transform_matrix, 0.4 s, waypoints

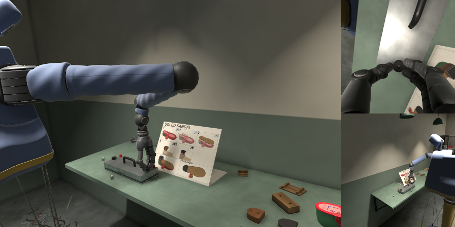R 601 -266 81, -1 0 -100, 99 15 -1, 23, tips 0 -24 177, 15 22 178, -15 21 178. Base. Camera -291 -1168 620, 77 61 -20, 60 -79 -8
matrix: -0.146 0.989 -0.006 0.601 0.989 0.146 -0.001 -0.266 -0.001 -0.006 -1.000 0.081; gripper: 0.023; thumb: 0.000 -0.024 0.177; index: 0.015 0.022 0.178; middle: -0.015 0.021 0.178
base: 0.000 0.000 0.000

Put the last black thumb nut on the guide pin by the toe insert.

matrix: -0.728 0.686 -0.004 0.601 0.686 0.728 -0.004 -0.267 0.001 -0.006 -1.000 0.085; gripper: 0.026; thumb: 0.000 -0.025 0.177; index: 0.015 0.024 0.178; middle: -0.015 0.023 0.177
